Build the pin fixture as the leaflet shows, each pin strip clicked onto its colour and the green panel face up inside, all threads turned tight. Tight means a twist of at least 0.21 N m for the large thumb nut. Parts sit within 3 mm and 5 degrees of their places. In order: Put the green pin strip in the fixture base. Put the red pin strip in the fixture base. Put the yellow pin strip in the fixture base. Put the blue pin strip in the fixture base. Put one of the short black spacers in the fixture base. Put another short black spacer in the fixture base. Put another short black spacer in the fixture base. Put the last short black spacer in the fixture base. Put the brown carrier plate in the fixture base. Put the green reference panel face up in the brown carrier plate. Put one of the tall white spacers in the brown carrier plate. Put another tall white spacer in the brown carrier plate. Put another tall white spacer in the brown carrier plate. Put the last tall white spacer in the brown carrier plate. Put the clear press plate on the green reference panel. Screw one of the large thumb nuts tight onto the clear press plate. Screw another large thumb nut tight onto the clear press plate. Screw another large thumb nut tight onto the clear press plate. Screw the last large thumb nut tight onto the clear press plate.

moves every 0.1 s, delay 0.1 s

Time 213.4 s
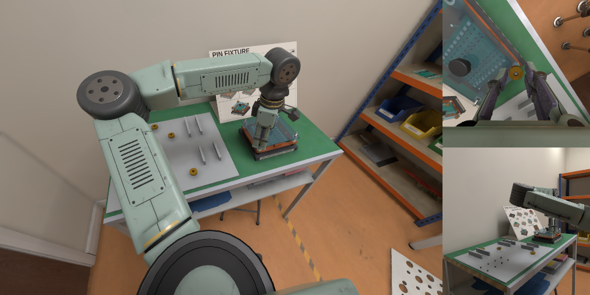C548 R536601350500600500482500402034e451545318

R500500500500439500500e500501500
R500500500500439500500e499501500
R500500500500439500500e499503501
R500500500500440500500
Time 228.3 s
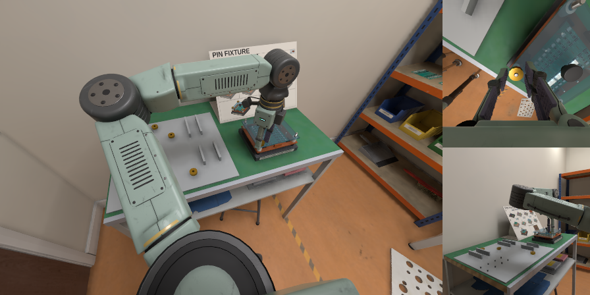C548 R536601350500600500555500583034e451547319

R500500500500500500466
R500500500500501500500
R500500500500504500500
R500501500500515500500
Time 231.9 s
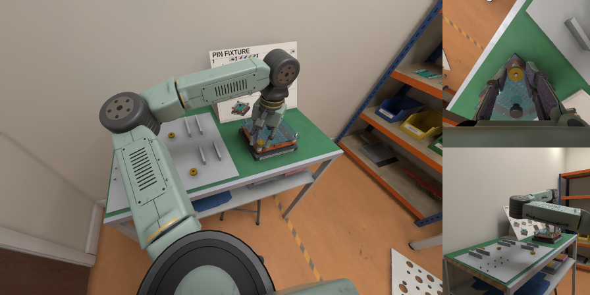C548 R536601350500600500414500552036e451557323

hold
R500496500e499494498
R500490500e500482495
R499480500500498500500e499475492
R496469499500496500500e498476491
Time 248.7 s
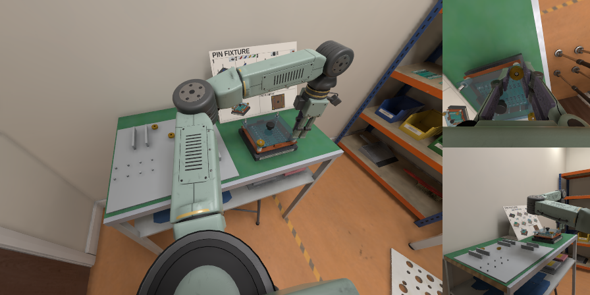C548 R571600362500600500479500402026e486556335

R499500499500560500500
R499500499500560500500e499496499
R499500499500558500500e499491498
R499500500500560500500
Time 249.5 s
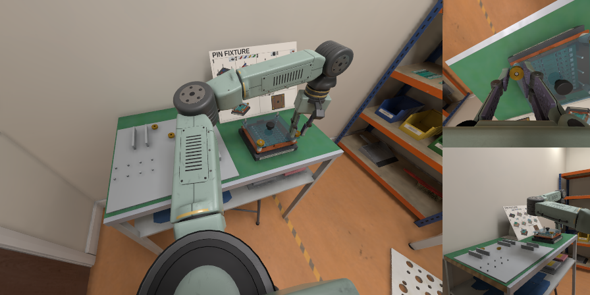C548 R571600362500600500405500532026e486557335

R499500500501560500500
R499500500501556500500
R499500501500536500500
hold
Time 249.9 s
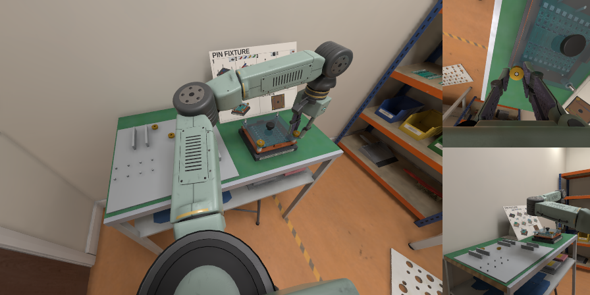C548 R571601362500600500450500587026e486558335

hold
hold
R499500501500491500510
R499500501500480501508
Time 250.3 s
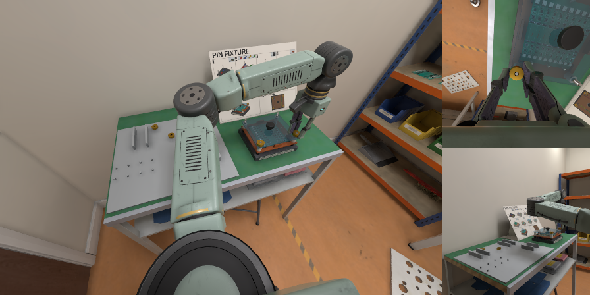C548 R571601362500600500449501586026e486558335

R499500501500462501500
R501500500500448500500
R500500499500440500500
R500500499500438500500
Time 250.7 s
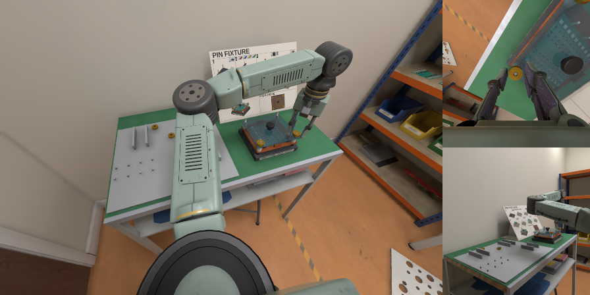C548 R571601362500600500407500536034e486555334

R500500500500440500500
R500500500500439500500
R500500500500439500500
R500500500500438500500e500485495
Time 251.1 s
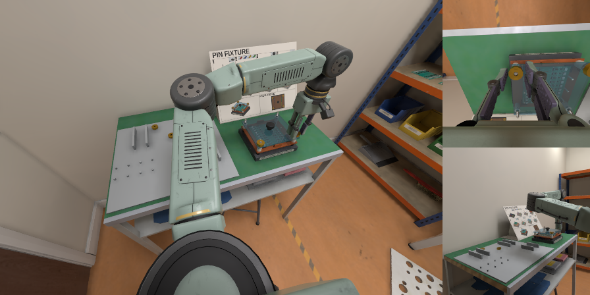C548 R571601362500600500412500452034e486551333

R501500500500440500500
R500499500500440500500
R500499500500440500500
R500500500500439500500e499494498
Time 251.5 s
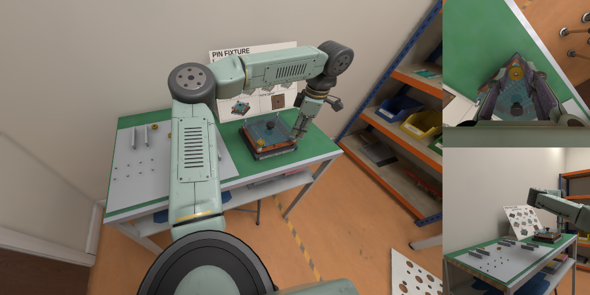C548 R571600362500600500478500402034e486545331

R500500500500438500500e499500500
R500501500500438500500
R500500500500439500500e498502500
R500499500500439500500
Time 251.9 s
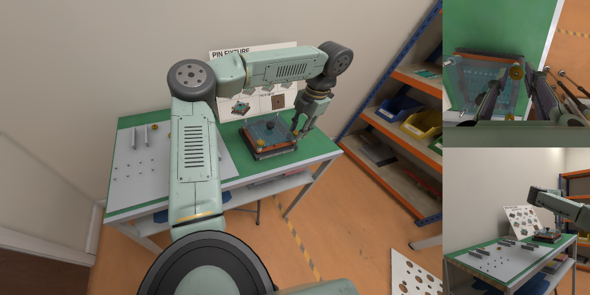C548 R571600362500600500562500421034e486544331

R500500500500440500500e500498499
R500500500500439500500e500502501
R500500500500438500500
R500500500500439500500e500502501
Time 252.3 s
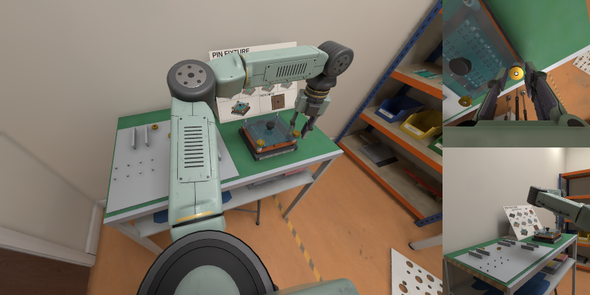C548 R571600362500600500600500495034e486544331

R500500500500439500500e500503501
R500500500500439500500
R499500501500439500500e500502501
R500500500500439500500
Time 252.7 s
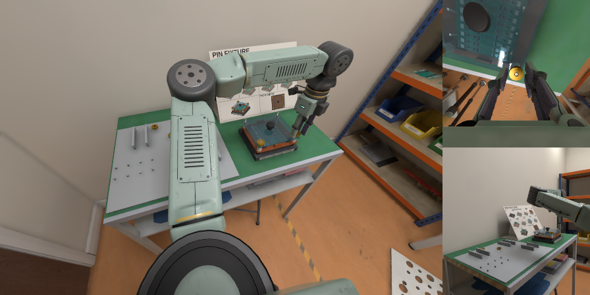C548 R571600362500600500569500573034e486544331

R500501500500438500500
R500500500500443500500e501489496
R501499499500462500500
R500500500
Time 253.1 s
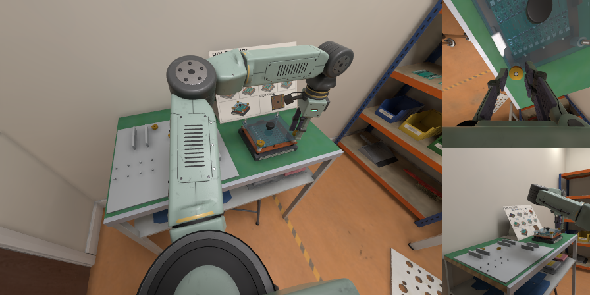C548 R571601362500600500501500600034e486542330

hold
hold
R500500500500503499489
R500500500500508499500
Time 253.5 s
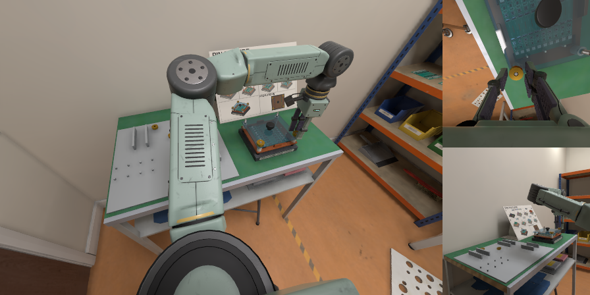C548 R571601362500600500500500600033e486542330

R500500500500519500500
R500500500500531500500
R499500501500544500500
R499500501500553500500
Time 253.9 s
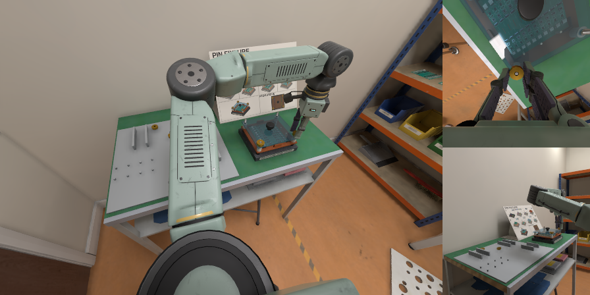C548 R571601362500600500540500591026e486544331

R500500501500558500495
R500500501501560500500
R500500501501560500500
R500500501501559500500
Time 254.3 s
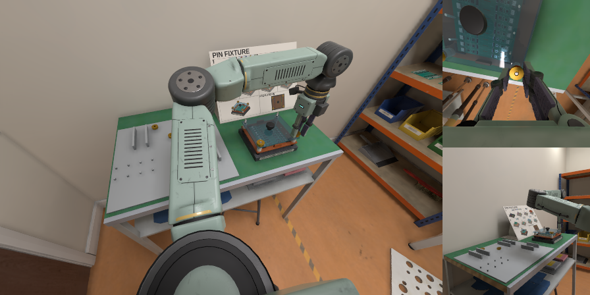C548 R571601362500600500595500532026e486549333

R500500501500559500500e501514504
R500500500500559500500
R500501500500560500500
R500501500500559500500
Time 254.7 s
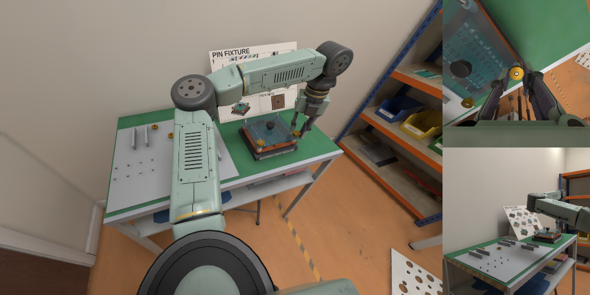C548 R571600362500600500587500450026e486554334

R500501500500559500500
R500501500500560500500
R500501500500559500500
R500501500500560500500e499497499
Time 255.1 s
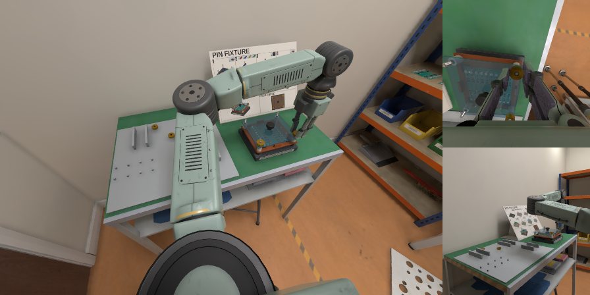C548 R571600362500600500521500402026e487557335

R500501499500559500500
R500501499500559500500
R500501499500560500500
R499501499500560500500e499495499
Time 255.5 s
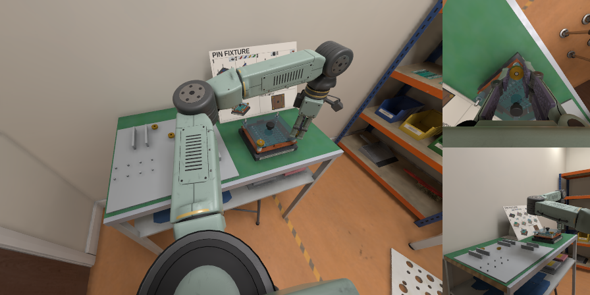C548 R571600362500600500442500419026e487557335

R499501499500560500500
R499501499500560500500
R499501499500561500500
R499501499500560500500e500499500
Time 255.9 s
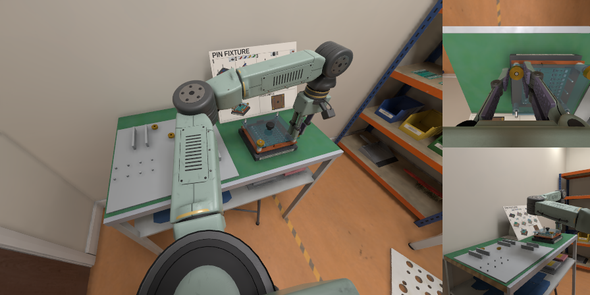C548 R571601362500600500401500490026e486557335

R499501500500560500500e498493498
R499501500500558500500
R499501500500559501500
R499501500500556501500
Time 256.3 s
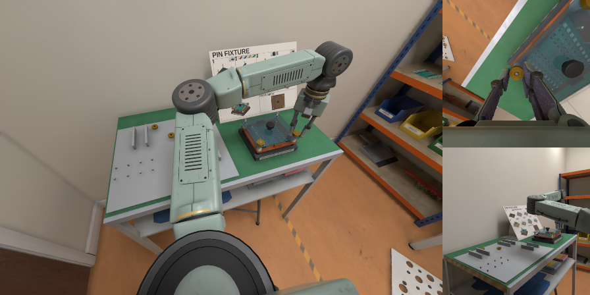C548 R571600362500600500426500567026e486557335

R499501500500537500500
R499501500500515500500
hold
hold
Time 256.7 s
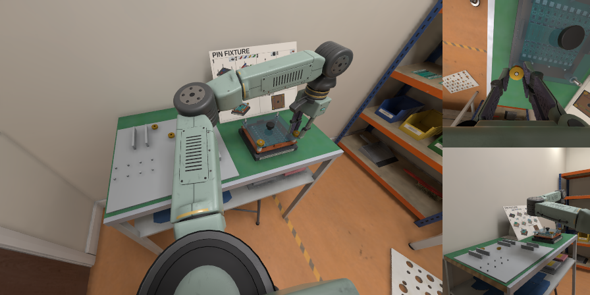C548 R571601362500600500452500588026e487558335

R499501500500491500510
R499501500500480500508
R499500500500462500500
R500499500500448500500
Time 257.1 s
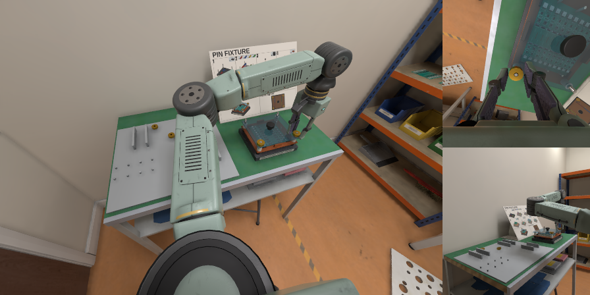C548 R571601362500600500429500571034e486557335

R500500500500441500500
R500500500500439500500
R500500500499439500500
R501500500499439500500
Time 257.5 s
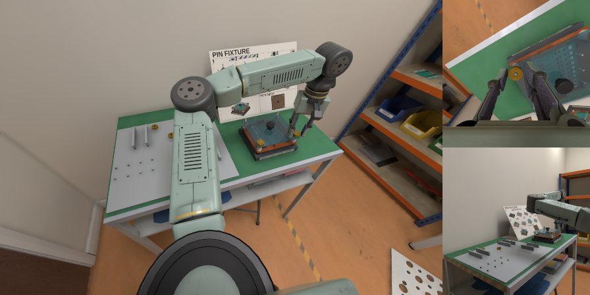C548 R571601362500600500400500494034e486553334

R500499500500439500500
R500500500500439500500
R500500500500439500500
R500500501500439500500
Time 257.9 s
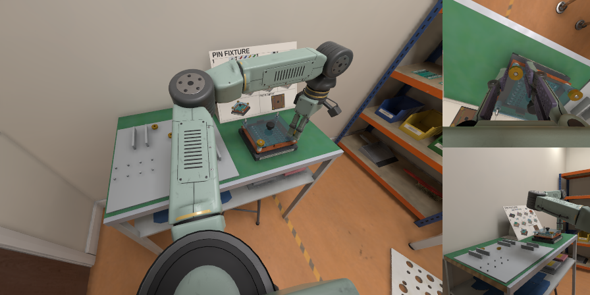C548 R571601362500600500439500420034e486549333

R500499500500438500500
R500500500500438500500
R500500500500439500500e500497499
R500500500500439500500
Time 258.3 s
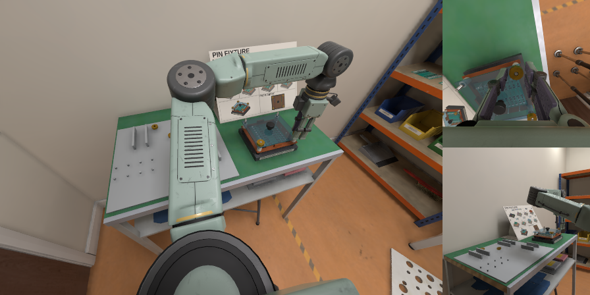C548 R571601362500600500522500403034e486545331

R500500500500439500500e500497499
R500500500500439500500e499503501
R500500500500439500500
R500500500500439500500e498502500
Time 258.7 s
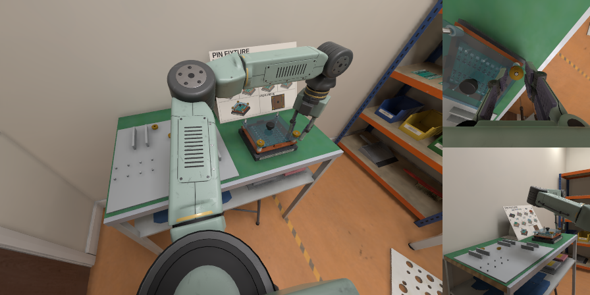C548 R571601362500600500589500454034e486544331

R500500500500439500500e499501500
R500500500500439500500
R500500500500438500500e500500500
R500499499500439500500e500503501
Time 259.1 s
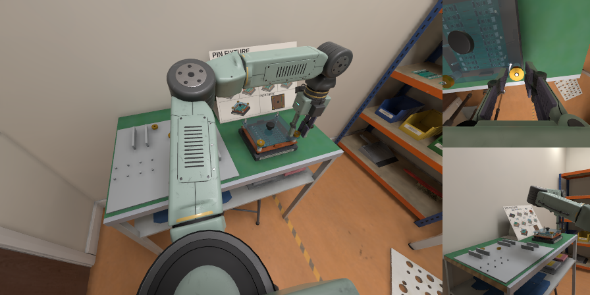C548 R571601362500600500593500537034e486544331

R500501500500438500500
R500500501500439500500e500502501
R501499500500440500500
R500501500499442500500
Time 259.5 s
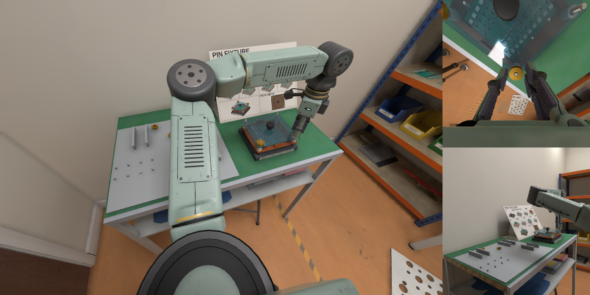C548 R571601362500600500532500595034e486545331

R499500500500462500500
R500499499500485500500
R500500500
R500501500500500500500
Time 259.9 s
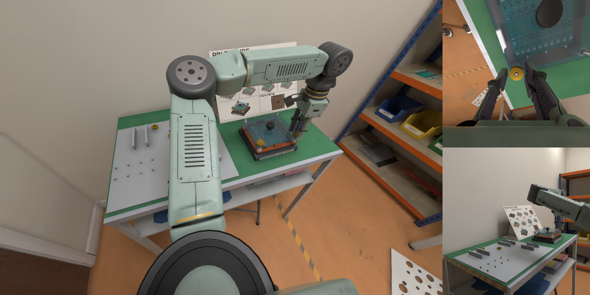C548 R571601362500600500498500600034e486542330

R500500500
R500500500500501500489
R500500500500503500500
R500500500500508500500
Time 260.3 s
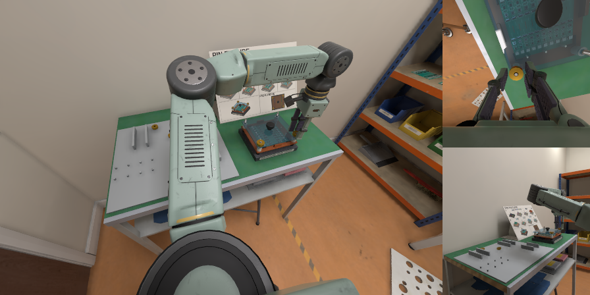C548 R571601362500600500500500600029e486542330

R500500500500519500500
R500500500500531500500e499511504
R500500500500544500500
R500500500500553500496
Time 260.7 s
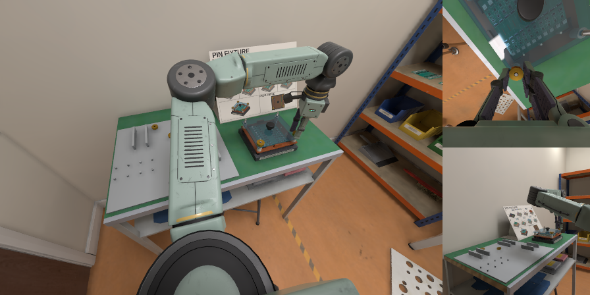C548 R571601362500600500540500592026e486546332

R500500500500558500500
R500500500500560500500
R500500499500559500500
R500500499500559500500
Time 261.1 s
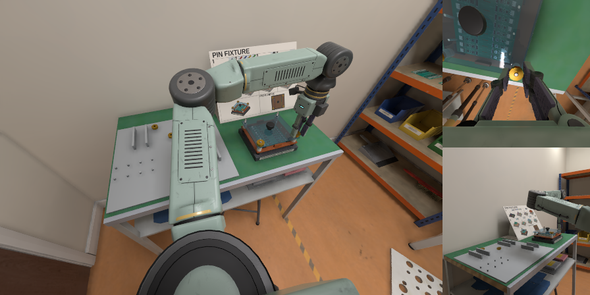C548 R571601362500600500595500532026e486550333

R500500499500559500500
R499500499500560500500
R499500499500560500500
R499500499500560500500e500513503
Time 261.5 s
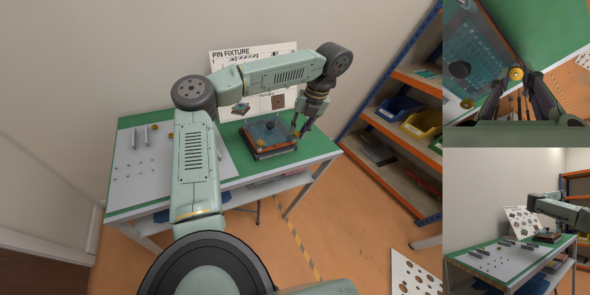C548 R571601362500600500587500451026e486554334

R499500499499559500500
R499500500499559500500
R499500500500559500500e499496499
R499500500500559500500
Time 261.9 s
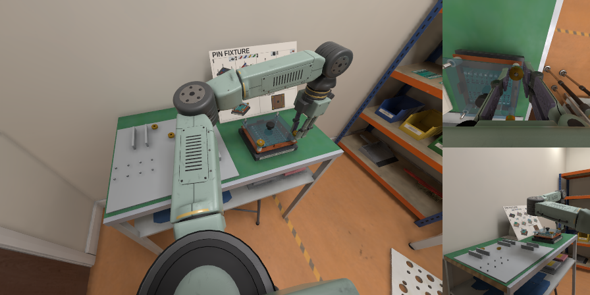C548 R571601362500600500522500402026e486557335

R499500500500560500500
R499500500500559501500
R499500500500560500500e500499500
R499500500500560500500e498492498
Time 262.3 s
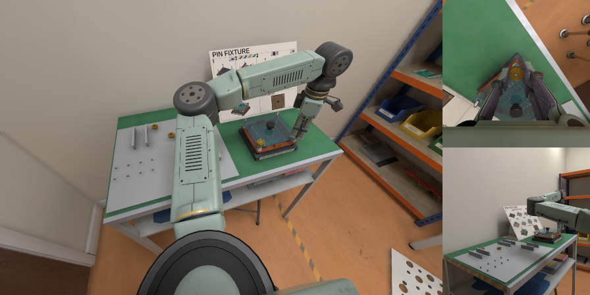C548 R571601362500600500441500419026e486557335

R499500500501559500500
R499500500501560500500
R499500501500559500500
R499500501500559500500e500495499
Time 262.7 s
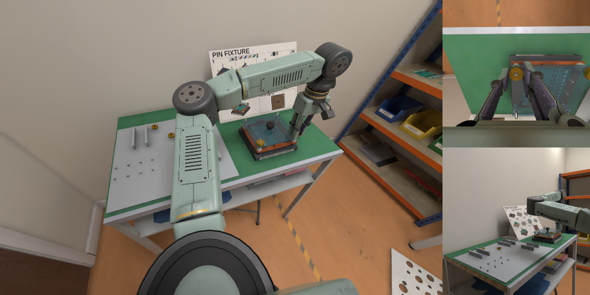C548 R571601361500600500400500491026e486558335

R499500501500559500500
R499500501501559500500
R500500500501558500500
R500500500501555500500
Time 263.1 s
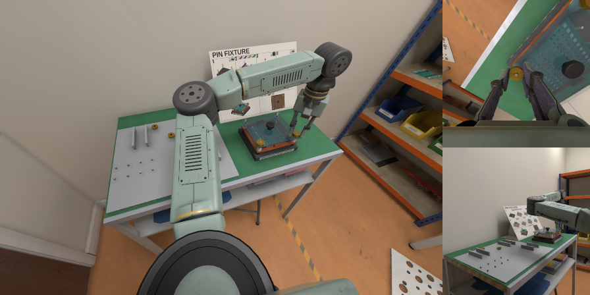C548 R571601362500600500426500568026e486558335

R500500500500536500500
R500500500500515500500
hold
hold
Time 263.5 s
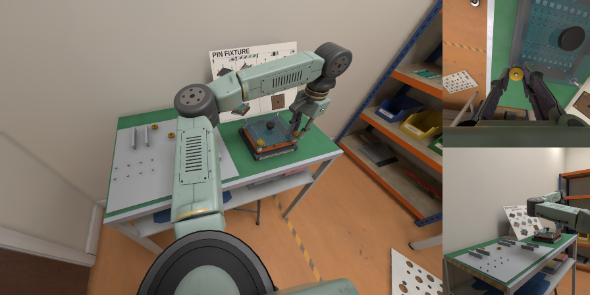C548 R571601362500600500452500588026e487559335

R500500500500491500510
R500500500500480500508
R500500500500464500500
R500500500500450500500
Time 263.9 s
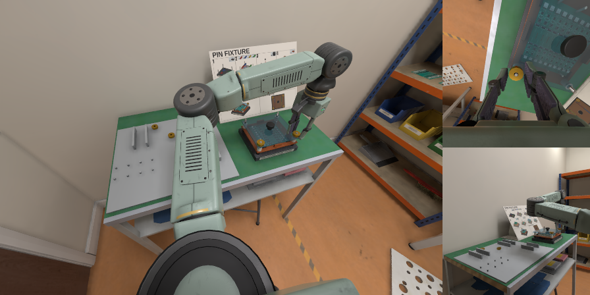C548 R571601362500600500430500571034e486558335

R500500500500442500500
R500500500500441500500
R500500500500440500500
R500500500500441500500
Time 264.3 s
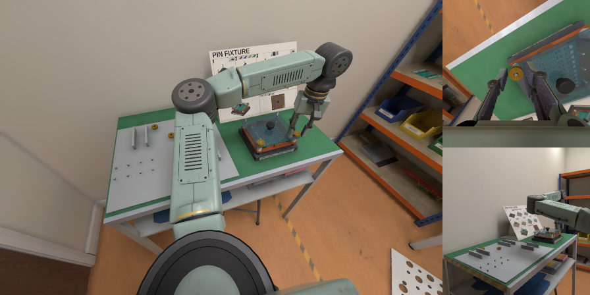C548 R571601362500600500400500497034e486554334

R500500500500441500500
R500499500500441500500
R500500501500441500500
R500500500500440499500
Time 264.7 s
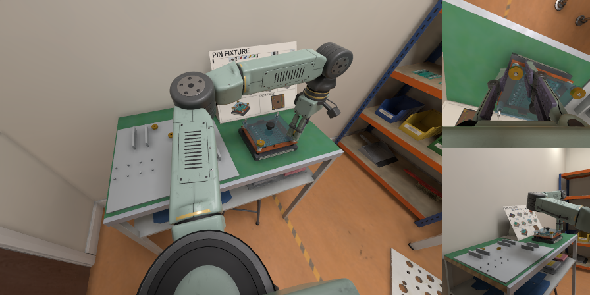C548 R571601362500600500436500423034e486550333

R500500500500441500500
R500499500500441500500e500483494
R500500500500441500500
R500500500500442499500e499499500
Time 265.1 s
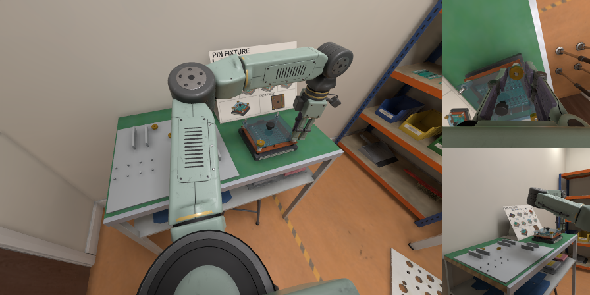C548 R571601362500600500514500401034e486544331

R500500500500440500500
R500500500500440500500e500501500
R500500500500440500500e500503501
R500500500500440499500
